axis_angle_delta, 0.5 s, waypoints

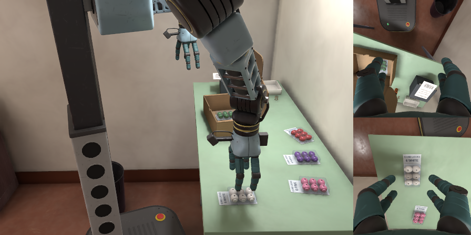R 246 -398 78, 1 0 -100, 30 95 0, 65, tips 19 -40 131, 19 41 131, -19 41 131, -19 -41 131. L 310 181 197, 0 -1 -100, -1 100 -1, 112, tips 19 66 131, 19 -66 131, -19 -66 131, -19 66 131. Base. Camera -101 -964 600, 26 84 -48, 95 -32 -4

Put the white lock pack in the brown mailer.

right position: 0.1 0.0 -5.7; gripper: 6.5; thumb: 0.0 0.0 0.0; index: 0.0 0.0 0.0; middle: 0.0 0.0 0.0; ring: 0.0 0.0 0.0
left position: 0.0 0.0 0.0; rotation: 0.86 -0.51 -0.04 0.1; middle: 0.0 0.0 0.0; ring: 0.0 0.0 0.0
base: 0.0 0.0 0.0
